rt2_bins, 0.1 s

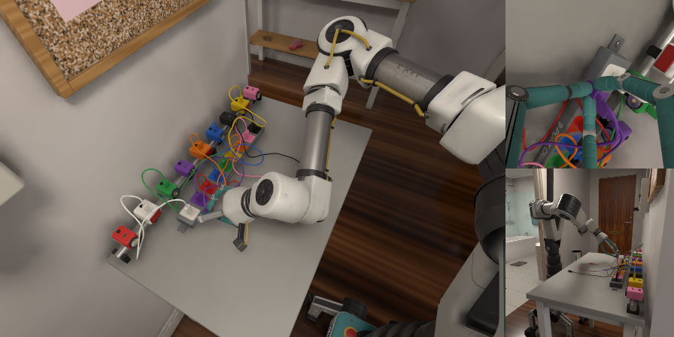R 569 -45 47, 67 0 -74, 74 -1 67, 5, tips 0 -3 198, 10 5 199, -10 5 199. Base. Camera 277 201 681, 32 -53 -79, -88 -47 -4

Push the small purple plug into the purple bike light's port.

0 130 128 126 127 128 128 255 128 128 128 128 128 128 128 128 128 128 128 128
